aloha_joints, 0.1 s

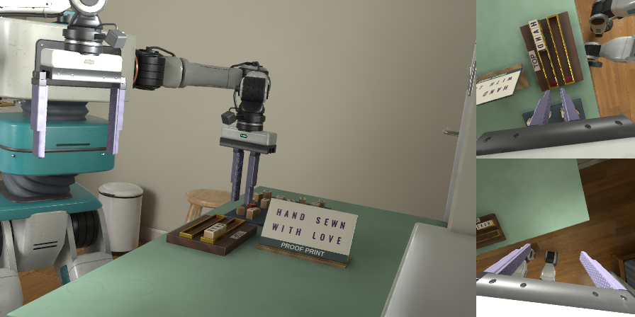R joints 111 37 -91 105 -71 97 -111, 417 -141 228, 0 0 -100, 0 -100 0, 128. L joints 88 77 -91 124 -92 88 -26, 360 332 82, 1 0 -100, -96 -30 -1, 25. Torso joints 300. Base. Camera 1331 -632 418, -71 68 -17, 68 73 11
[1.538, 1.341, -1.582, 2.163, -1.604, 1.531, -0.449, 0.19, 1.930, 0.646, -1.589, 1.832, -1.239, 1.685, -1.937, 1.00, 0.300, 0.000, 0.000, 0.000]

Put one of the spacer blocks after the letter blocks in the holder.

[1.517, 1.535, -1.568, 2.179, -1.598, 1.530, -0.696, 0.19, 1.930, 0.645, -1.589, 1.833, -1.240, 1.686, -1.936, 1.00, 0.300, 0.000, 0.000, 0.000]
